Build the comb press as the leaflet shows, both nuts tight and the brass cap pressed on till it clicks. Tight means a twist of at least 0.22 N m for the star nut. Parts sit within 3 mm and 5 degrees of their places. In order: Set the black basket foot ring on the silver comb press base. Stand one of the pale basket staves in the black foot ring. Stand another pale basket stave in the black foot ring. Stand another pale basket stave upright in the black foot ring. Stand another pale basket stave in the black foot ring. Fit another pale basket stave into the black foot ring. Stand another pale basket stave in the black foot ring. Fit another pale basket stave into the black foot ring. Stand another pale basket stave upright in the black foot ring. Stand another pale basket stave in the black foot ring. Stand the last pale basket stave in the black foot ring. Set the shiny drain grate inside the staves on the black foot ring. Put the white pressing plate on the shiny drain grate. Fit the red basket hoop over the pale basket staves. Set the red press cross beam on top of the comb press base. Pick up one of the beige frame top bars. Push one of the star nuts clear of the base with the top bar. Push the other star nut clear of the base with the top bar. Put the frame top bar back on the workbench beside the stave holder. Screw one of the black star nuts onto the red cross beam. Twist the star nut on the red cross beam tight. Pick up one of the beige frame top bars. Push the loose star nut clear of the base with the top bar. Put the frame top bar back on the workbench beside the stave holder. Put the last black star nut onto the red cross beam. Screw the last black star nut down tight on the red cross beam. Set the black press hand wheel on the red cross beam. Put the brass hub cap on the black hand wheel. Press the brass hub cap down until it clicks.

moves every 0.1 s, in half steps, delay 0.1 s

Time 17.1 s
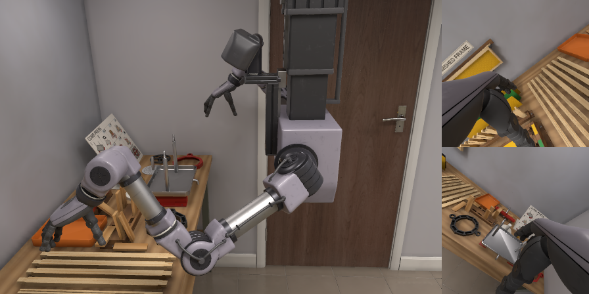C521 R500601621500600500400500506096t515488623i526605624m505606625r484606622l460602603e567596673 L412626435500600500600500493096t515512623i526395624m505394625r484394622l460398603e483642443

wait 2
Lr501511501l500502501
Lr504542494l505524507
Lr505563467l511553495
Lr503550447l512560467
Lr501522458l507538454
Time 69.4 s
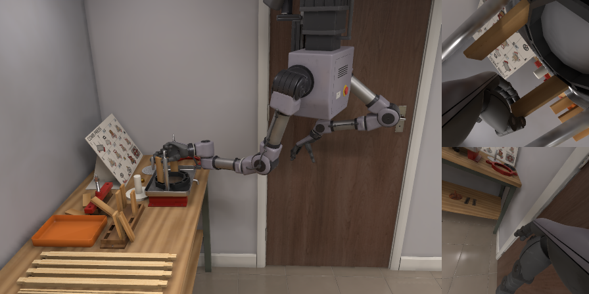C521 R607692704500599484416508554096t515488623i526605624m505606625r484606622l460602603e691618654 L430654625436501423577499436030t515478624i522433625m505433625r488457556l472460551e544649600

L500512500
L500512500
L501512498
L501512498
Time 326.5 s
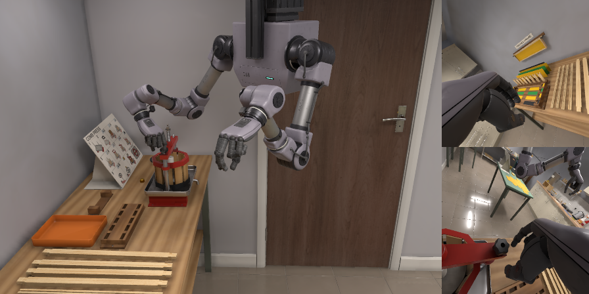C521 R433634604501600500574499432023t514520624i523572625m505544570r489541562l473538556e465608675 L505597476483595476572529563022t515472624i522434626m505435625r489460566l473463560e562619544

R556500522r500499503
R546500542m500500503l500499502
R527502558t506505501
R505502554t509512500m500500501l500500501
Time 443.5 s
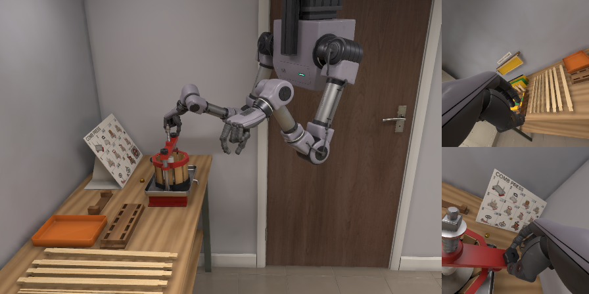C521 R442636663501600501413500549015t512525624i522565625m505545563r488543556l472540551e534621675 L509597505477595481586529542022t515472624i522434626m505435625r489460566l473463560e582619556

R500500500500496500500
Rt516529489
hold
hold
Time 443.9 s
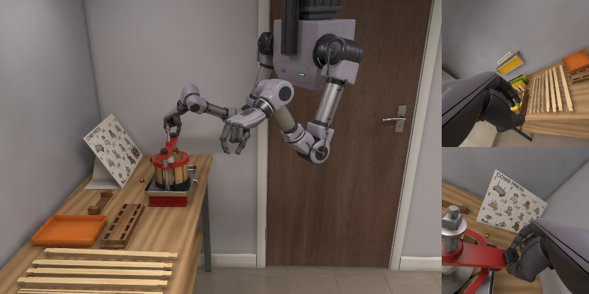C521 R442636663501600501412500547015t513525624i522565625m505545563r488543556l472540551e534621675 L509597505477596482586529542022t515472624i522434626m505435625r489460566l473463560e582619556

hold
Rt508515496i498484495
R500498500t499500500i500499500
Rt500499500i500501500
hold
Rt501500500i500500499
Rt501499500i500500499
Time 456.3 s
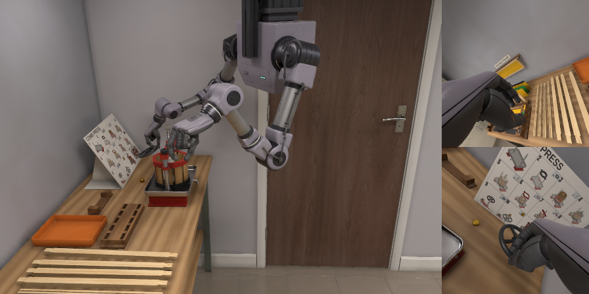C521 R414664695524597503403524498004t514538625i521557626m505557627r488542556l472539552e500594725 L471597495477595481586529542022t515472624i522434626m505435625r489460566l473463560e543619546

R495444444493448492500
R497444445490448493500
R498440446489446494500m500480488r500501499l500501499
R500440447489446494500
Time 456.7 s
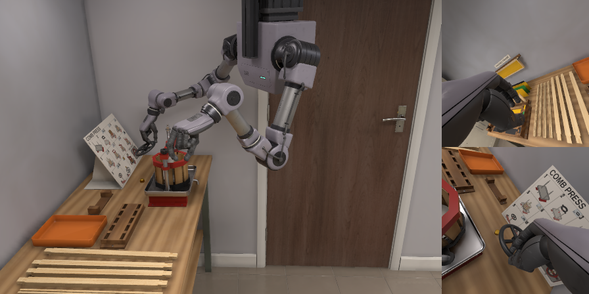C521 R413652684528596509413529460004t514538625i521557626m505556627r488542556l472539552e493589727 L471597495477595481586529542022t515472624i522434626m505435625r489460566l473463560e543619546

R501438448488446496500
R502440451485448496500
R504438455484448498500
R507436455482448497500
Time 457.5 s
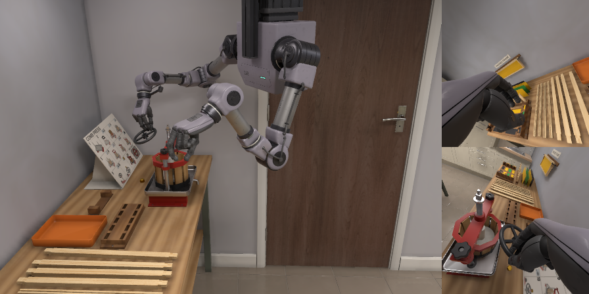C521 R415627664524597509468516407004t514538625i521557626m505556626r488543555l472540551e479581725 L471597495477595481586529542022t515472624i522434626m505435625r489460566l473463560e543619546

R515442466474452501500
R519448469476452502500
R521454468476452505500
R527464470480452507500m500479487
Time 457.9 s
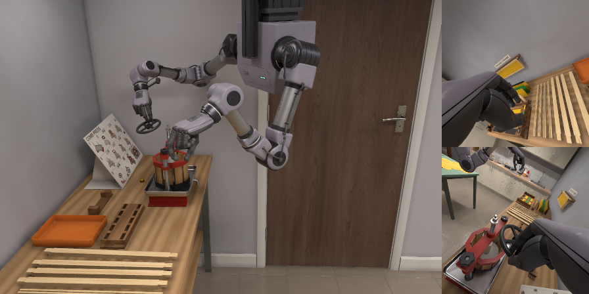C521 R419614656520598500504499400004t514538625i521557626m505556626r488543555l472540551e474580722 L471597495477595481586529542022t515472624i522434626m505435625r489460566l473463560e543619546

R532472471481450508500
R536480472484448511500
R538490473486450512500
R535504477490456513500
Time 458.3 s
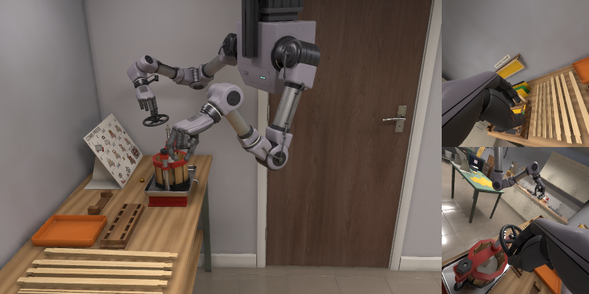C521 R425608650514599493539488409004t514538625i521557626m505556626r488543555l472540551e471583717 L471597495477595481586529542022t515472624i522434626m505435625r489460566l473463560e543619546

R529512482494464511500
R520516487495476506500
R510514493498488503500
R503510500
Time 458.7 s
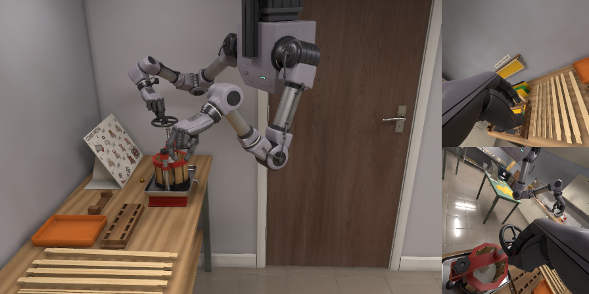C521 R431610646508599491563488423004t514538625i521557626m505556626r488543555l472540551e471589712 L471597495477595481586529542022t515472624i522434626m505435625r489460566l473463560e543619546

hold
hold
hold
R500500500498498499500
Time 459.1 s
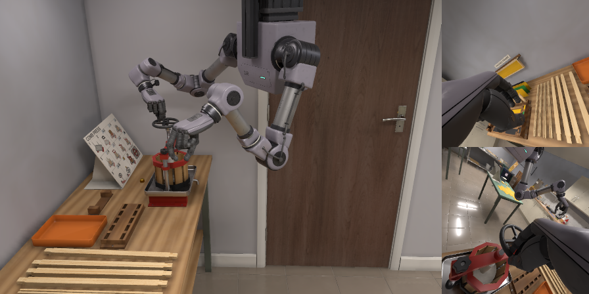C521 R431612646508599491564488424004t514538625i521557626m505556626r488543555l472540551e471590711 L471597495477595481586529542022t515472624i522434626m505435625r489460566l473463560e543619546

R500502503496492499500
R501504506494486501500
R501510506494488501500
R502512504497492500500
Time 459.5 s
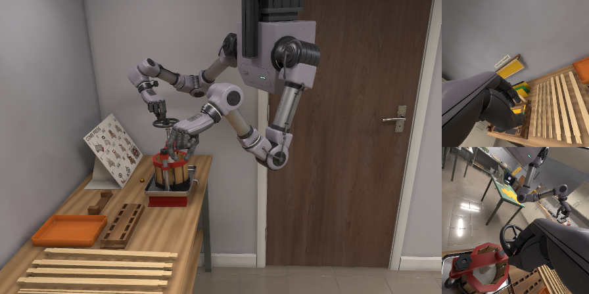C521 R431612646508599489569486429004t515538625i521557626m505556626r488543555l472540551e471591710 L471597495477595481586529542022t515472624i522434626m505435625r489460566l473463560e543619546

R500510503
hold
R500500500
hold
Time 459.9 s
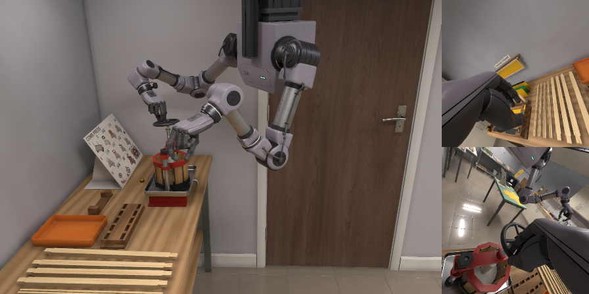C521 R431614647509599488571486431004t515537625i521556625m505554625r488543555l472540551e471591710 L471597495477595481586529542022t515472624i522434626m505435625r489460566l473463560e543619546

hold
R501496498505498506500
R501492498512494511500
R502490497513494512500
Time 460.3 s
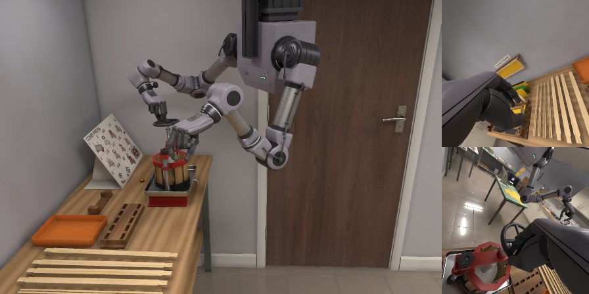C521 R432614647507599490571488431004t515537625i521556625m505554625r488543555l472540551e471592710 L471597495477596481586529542022t515472624i522434626m505435625r489460566l473463560e543619546

R502492497514494511500
R504494498
R501498498503500502500
Rt502532486
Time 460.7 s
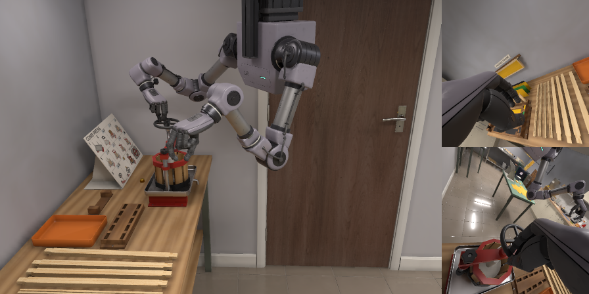C521 R432612646500600499574499433004t515537625i521556625m505554625r488543555l472540551e470594705 L471597495477595481586529542022t515472624i522434626m505435625r489460566l473463560e543619546

hold
hold
hold
R500502500
R500506500
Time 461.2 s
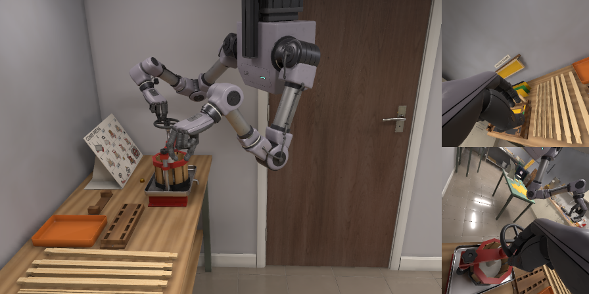C521 R432612647500600499574500433004t514537625i521556625m505554625r488543555l472540551e471594705 L471597495477595481586529542022t515472624i522434626m505435625r489460566l473463560e543619546

R500510500
R500510500
R500510500
R500510500
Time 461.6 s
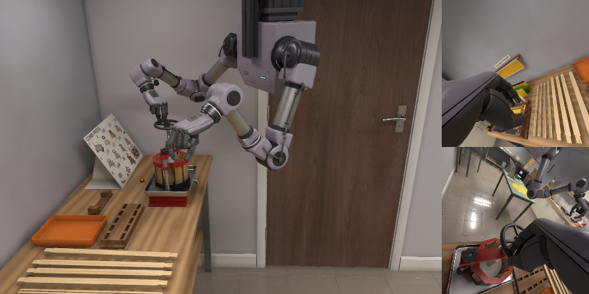C521 R432614647500600499574500433004t514537625i521556625m505554625r488543555l472540551e471595705 L471597495477595481586529542022t515472624i522434626m505435625r489460566l473463560e543619546

R500512500500498500500
R500512500
R500512500
R500512500t504533485i499485494m500481488
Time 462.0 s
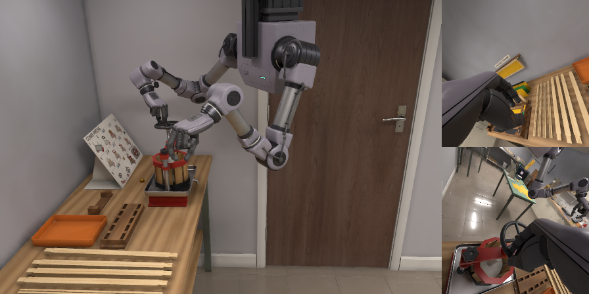C521 R432616647500600499575499433004t514536626i521556625m505554625r488543555l472540551e472597704 L471597495477595481586529542022t515472624i522434626m505435625r489460566l473463560e543619546

R500510500
R499496502
hold
R499496502
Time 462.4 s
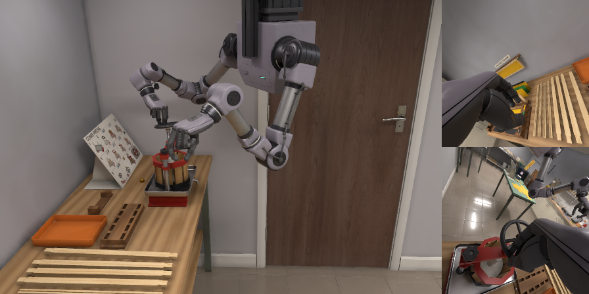C521 R432618646500600499575499433004t514535626i521555625m505553624r488543555l472540551e473597704 L471597495477595481586529542022t515472624i522434626m505435625r489460566l473463560e543619546

hold
hold
hold
R499494502
R499490502
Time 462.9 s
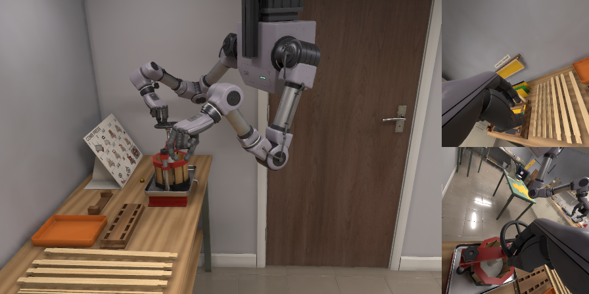C521 R432617646500600499575499433004t514535626i521555625m505553624r488543555l472540551e473597704 L471597495477595481586529542022t515472624i522434626m505435625r489460566l473463560e543619546

hold
R499496502
hold
hold
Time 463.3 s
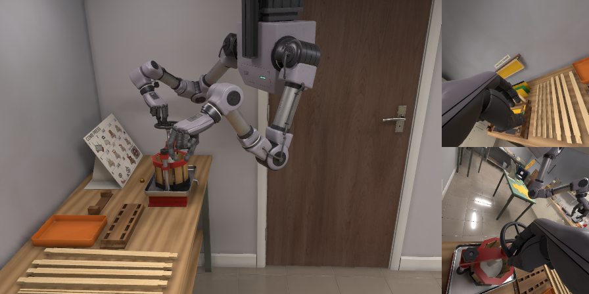C521 R432616647500600499575499433004t514536626i521555625m505554624r488543555l472540551e472597704 L471597495477595481586529542022t515472624i522434626m505435625r489460566l473463560e543619546

R502496501506506502500
R503496502
hold
hold
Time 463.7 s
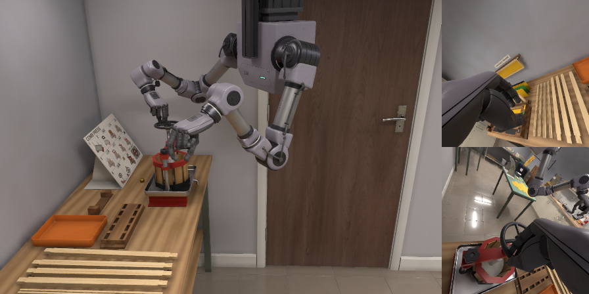C521 R432616647499600502573502432004t514536626i521555625m505554624r488543555l472540551e472597705 L471597495477595481586529542022t515472624i522434626m505435625r489460566l473463560e543619546

Rm500483489
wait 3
R500502500
R500506500
R500510500
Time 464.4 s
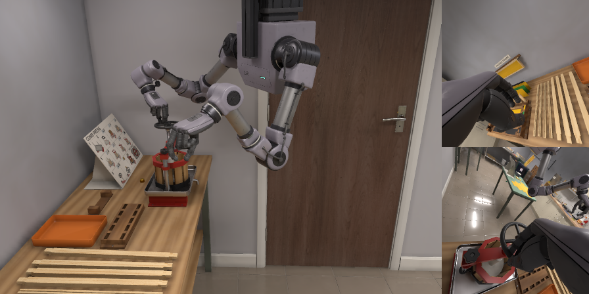C521 R432616647499600502573502431004t514536626i521555625m505554624r488543555l472540551e472597705 L471597495477595481586529542022t515472624i522434626m505435625r489460566l473463560e543619546

R500512500
R499512502
R499510502
R499506502
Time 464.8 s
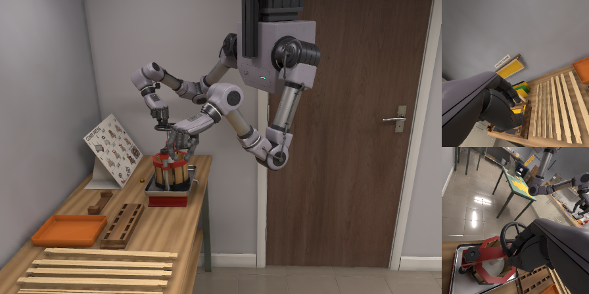C521 R433618647499600501573502431004t514536625i521556625m505554624r488543555l472540551e473598704 L471597495477595481586529542022t515472624i522434626m505435625r489460566l473463560e543619546

hold
hold
R500502503494500501500t501518494i499492497m500491496
R502502504490500500500t500499500i500499500m500499500
